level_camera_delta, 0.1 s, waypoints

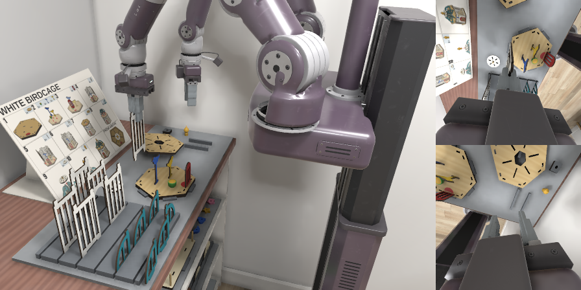R -73 416 1124, -1 100 0, -25 0 97, 40. L -213 406 944, 0 100 0, 97 0 -26, 3. Base. Camera 625, 2 46 89, 100 -4 0

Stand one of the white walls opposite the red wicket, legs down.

R500500500500501500500 L500522500499500507497 B501499500
